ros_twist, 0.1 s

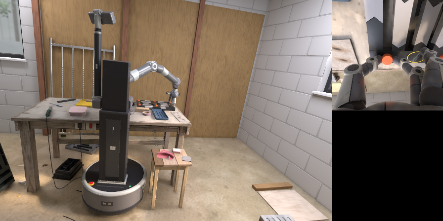R 566 -522 62, 8 1 -100, 99 15 8, 26, tips 0 -27 175, 30 94 176, 0 22 178, -30 95 176. Base. Camera -1557 -324 600, 96 -6 -28, -3 -99 11

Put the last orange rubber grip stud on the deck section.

twist: {linear: {x: 0.000, y: 0.000, z: 0.000}, angular: {x: 0.00, y: 0.00, z: 0.00}}
gripper: {position: 0.013}
thumb: {thumb_x: 0.000, thumb_y: -0.045, thumb_z: 0.010}
index: {index_x: 0.000, index_y: 0.000, index_z: 0.000}
middle: {middle_x: 0.000, middle_y: 0.066, middle_z: 0.020}
ring: {ring_x: 0.000, ring_y: 0.000, ring_z: 0.000}
cmd_vel: {linear: {x: 0.000, y: 0.000}, angular: {z: 0.00}}
